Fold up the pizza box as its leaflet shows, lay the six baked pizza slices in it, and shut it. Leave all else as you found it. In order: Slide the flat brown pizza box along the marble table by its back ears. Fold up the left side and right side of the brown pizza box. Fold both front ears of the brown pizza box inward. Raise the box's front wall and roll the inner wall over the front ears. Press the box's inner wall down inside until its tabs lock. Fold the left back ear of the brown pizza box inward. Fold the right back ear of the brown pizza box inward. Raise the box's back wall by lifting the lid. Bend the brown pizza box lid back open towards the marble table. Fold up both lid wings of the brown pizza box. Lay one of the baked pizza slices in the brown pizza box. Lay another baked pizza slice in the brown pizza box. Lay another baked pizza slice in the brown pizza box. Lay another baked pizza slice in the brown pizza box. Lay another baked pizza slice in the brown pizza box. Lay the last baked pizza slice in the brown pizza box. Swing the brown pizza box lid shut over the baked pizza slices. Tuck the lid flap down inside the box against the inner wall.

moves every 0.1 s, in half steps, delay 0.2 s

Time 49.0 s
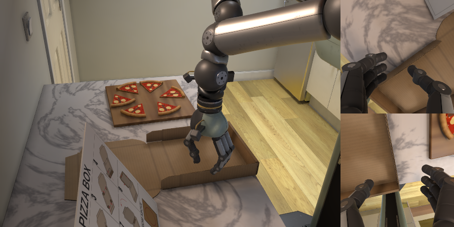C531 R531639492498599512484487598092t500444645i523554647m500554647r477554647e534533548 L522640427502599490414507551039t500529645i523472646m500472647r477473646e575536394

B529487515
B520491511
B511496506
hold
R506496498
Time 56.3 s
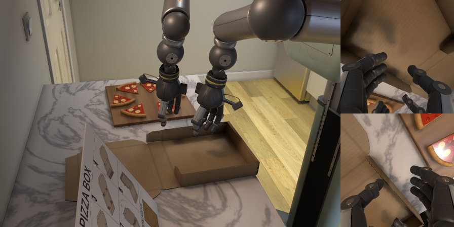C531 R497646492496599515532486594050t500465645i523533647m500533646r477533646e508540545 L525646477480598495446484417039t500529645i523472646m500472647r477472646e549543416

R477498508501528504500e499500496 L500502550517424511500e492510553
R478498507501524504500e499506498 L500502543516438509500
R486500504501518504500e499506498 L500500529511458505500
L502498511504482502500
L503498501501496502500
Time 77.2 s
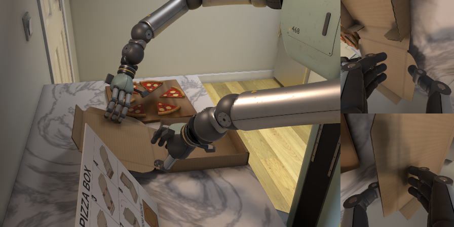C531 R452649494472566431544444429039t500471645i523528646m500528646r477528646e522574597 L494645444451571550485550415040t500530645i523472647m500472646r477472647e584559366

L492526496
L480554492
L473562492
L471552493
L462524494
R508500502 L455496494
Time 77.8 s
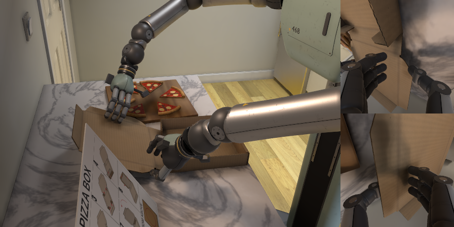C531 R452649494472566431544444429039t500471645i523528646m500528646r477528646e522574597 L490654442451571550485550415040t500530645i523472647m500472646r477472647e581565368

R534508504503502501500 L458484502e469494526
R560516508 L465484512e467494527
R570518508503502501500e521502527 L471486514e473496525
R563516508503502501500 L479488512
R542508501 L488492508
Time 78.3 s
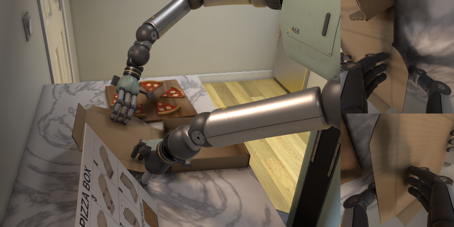C531 R458651495472567432543445428040t500470645i523528646m500528646r477528646e524575600 L478655443451571550485550415040t500530645i523471647m500472646r477472647e574566374

R517506501
Ri500498500
Lt500499499
R502498499i500497500 L503496501t500498499
hold
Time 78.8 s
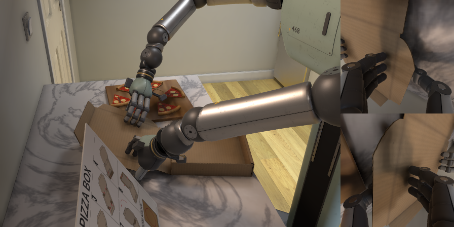C531 R467653496471568433542446427040t500470645i523530646m500528646r477528646e527575604 L475654444451571550485550415041t500531645i523472647m500472646r477472647e571566377

Ri500496500
L502496499i500501500
hold
Ri500496500 L503496501t500498500
hold
Ri500495500
Rt500500499
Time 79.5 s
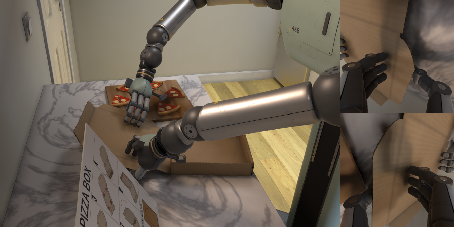C531 R467653496471568432542446428040t500470645i523529647m500528646r477528646e527575604 L475654444451571550485550415040t500530645i523472647m500472646r477472647e571565376

R510500501507508500500 L502496506491504501500
R524500501517520501500 L503494515476512499500
R536498503524528501500 L504490521466510499500t500497500
R541498504527532501500t500502500 L506488520463500498500
R539500500529534504500t500503500 L506488516463490498500t500494499i500499500
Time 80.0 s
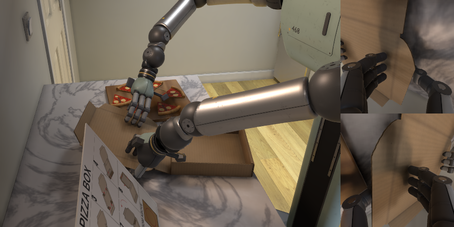C531 R469653497467571438537449422041t500469645i523528647m500528646r477528646e527574604 L475654445453575546482543412041t500531645i523472647m500472646r477472647e569563379

R531500496532532505500t500504500 L504486514464484500500
R523498494537530504500 L502488513462480501500t500492498e455468569
R511496491543528503500t500506499e427486376 L497496514465480502500t500494498r500501500e452476580
R503496486545526503500t500507499e425482348 L492504510471478503500t500492498i500501501m500502500r500502500e457492577
R496500483545524503500e436472336 L487510499481472501500t500489497i500503500m500504499r500504499e466508568
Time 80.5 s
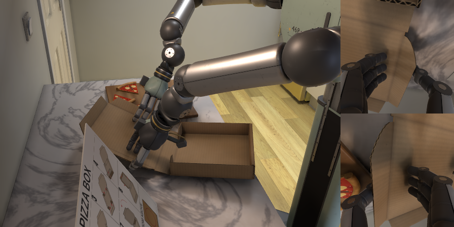C531 R476652499454583467514470405043t500467645i523527646m500528646r477528646e521573595 L476652448452586515490512401044t500534646i523472646m500472646r477472647e559553391

R483506478537516504500t500508499i500500501e454462353 L485516488488468501500t500485496i500505500m500506499r500506499
R467508472525502505500t500509499i500501502e474472400 L486518483497470502500t500485496
R456510470514488503500t500509498 L493520486504482502500t500500501i500497501m500496501r500496501
R454508471508480502500t500505499i500501500 L498518489514498503500t500506502m500495501
R459512475503480501500t500498500 L502520496519508504500
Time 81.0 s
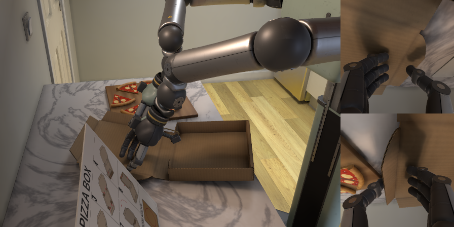C531 R473654495451587500501500400039t500471645i523526647m500528646r477528646e508566564 L472655447451587492514498401029t500524643i523476646m500477646r477478646e552555405

R473516482496484501500i500501499 L505518497519510504500r500498500
R490510492t500496501 L503512498512506504500i500499500
Ri500501500
hold
L500498500500500500500
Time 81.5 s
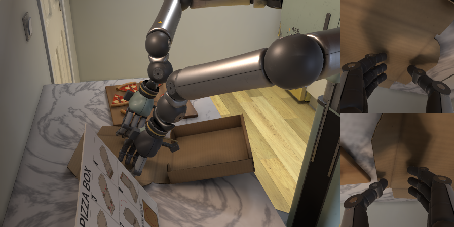C531 R464658489451587494515502401038t500472644i523527647m500528646r477528646e508568562 L471659446449586505511512401039t500529645i523473646m500472646r477472647e556559396

L502498499i500498501
R502498499 Li500498501
hold
hold
R499502498499498498500 L504508502501502502500
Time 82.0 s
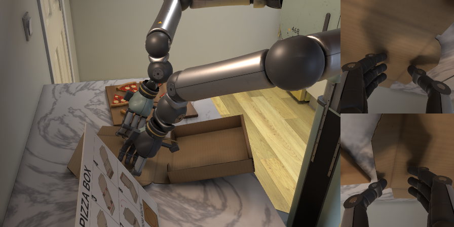C531 R464658489450587494515501401039t500471645i523528647m500528646r477528646e508568563 L471659446449586506511513401039t500529645i523472646m500472646r477472647e556559396

R497506495497496499500 L504516502503506501500
R500504478498498497500 L506516498
R506502462497498492500 Li500497502
R509502463484490487500 Li500496502
R507504478472484483500
R506506494466482482500 L506514501497500499500i500497503
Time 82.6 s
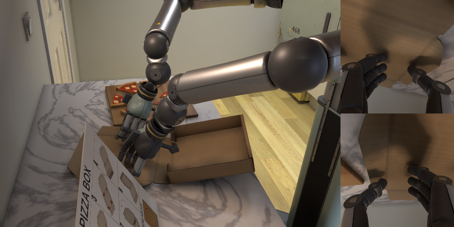C531 R464659484453588491517499402039t500471645i523528647m500528646r477528646e508569560 L471660446448585509509515402039t500529645i523473645m500472646r477472647e557560395

R503508501466484485500 L507514503
R502510503469486487500
R503514501473488489500t500499500 L506514501494500499500i500495502
R503516498484492494500 L503508501485494496500
Rt500498501 L501502504474488493500i500494502
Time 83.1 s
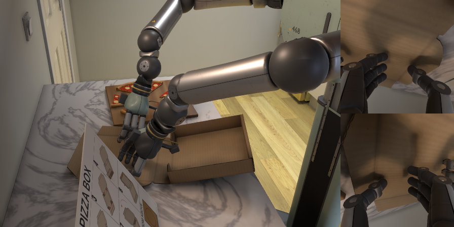C531 R465659481469587461529470409039t500471645i523528647m500528646r477528646e512573576 L471659446448585509509516402039t500529645i523474646m500472646r477472647e557560394

R505516497498498497500 L495498518471486493500i500494502
R505516497t500496502 L492496527479488494500
L492500532499498496500i500492502
Rt500494502 L498504526520510494500
Rt500493503 L502506513530514494500i500494501
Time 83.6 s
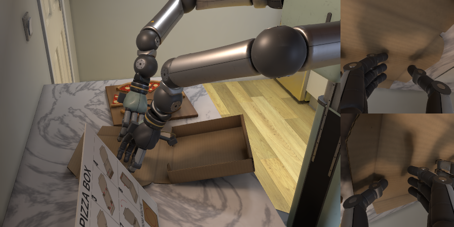C531 R464659482472585455531464412037t500473643i523528647m500528646r477528646e513574579 L470658449452587490518499402039t500529645i523474647m500472646r477472647e550559408

Rt500492503 L503506505534516497500e522512449
Rt500492503e499504496 L503506501532514498500i500501500
L502508499528512498500i500504499
Rt500493503 L502512499525512498500
Rt500493503 L502518499525510498500i500503499
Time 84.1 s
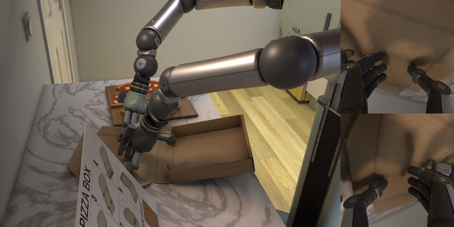C531 R465659481472585455531464412038t500472644i523528647m500528646r477528646e513573579 L470659454456588517507522403039t500529645i523467648m500472646r477472647e555562399

Rt500493502 L502520503518506498500
Rt500493502 L502522506t500502501
R503522498 Lt500503502
R503518498 L503516508t500504502
R501496502501502497500 L503494505499500496500t500505503
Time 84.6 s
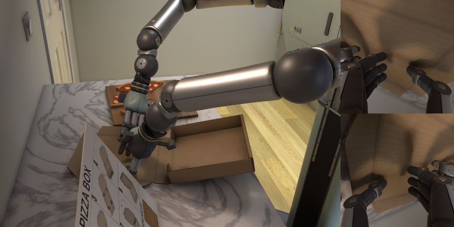C531 R465659481472585455531464412040t500470645i523528647m500528646r477528646e513573579 L470659453458585532501536407037t500527643i523471647m500472646r477472647e558565393

R500466507505502497500 L502466499496498493500t500505503
R496428522513506494500t500494501 L502428482491494489500t500505502
R497404538521508491500t500502499 L508402466484494487500t500501500
R496418548521506491500t500505498e491442487 L513418451486494486500t500498499
R496450551516504492500e494456494 L512450449490496485500
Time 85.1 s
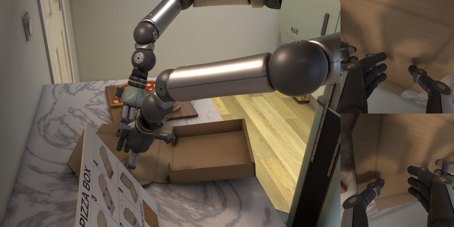C531 R463652483474588460528468410045t500465647i523528647m500528646r477528646e512568579 L470652451462588528504532405041t500532646i523471647m500472646r477472647e557559393

R493478533 L504478463e497482509
R498494511503502498500 L501496487498498497500e497492507
hold
R504500499502500499500
hold
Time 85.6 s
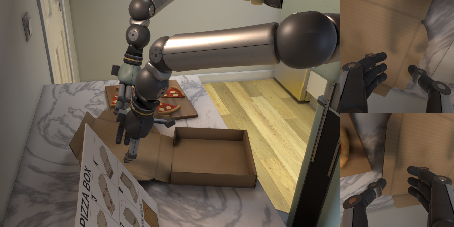C531 R462640493478593471523477406040t500470645i523528647m500528646r477528646e511558579 L471640441469593519510523403040t500530645i523471647m500472646r477472647e558548394

hold
hold
hold
L502500499
L503502498
hold
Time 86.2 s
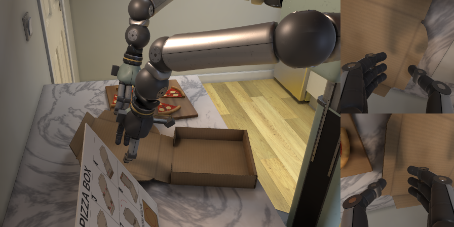C531 R462640493478593472523477405040t500470645i523528647m500528646r477528646e511558578 L472640442469593519510523403040t500530645i523471647m500472646r477472647e557548394

hold
hold
R537500497503504501500 L508500497503502505500
R572502493507510500500 L515500497508504509500
R599504489511512498500 L523500494511506512500
R612504488512514499500 L527498494513508513500
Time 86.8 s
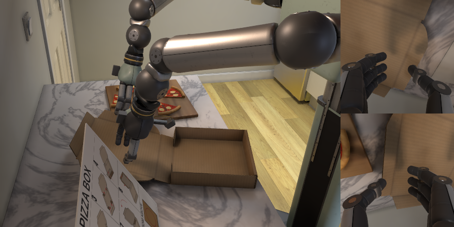C531 R465640493478594473522478405040t500470645i523528647m500528646r477528646e511558578 L472641441468593520510524403040t500530645i523471647m500472646r477472647e558549393

R616504487512514499500e487482458 L524500493513506513500
R616504487513514498500e484448436 L523500494513506516500
R615504488513516498500e485424416 L524500496513506516500
R613504489512516499500e493414399 L526502495513506516500
R614506491512516499500e500426385 L526502495513506516500
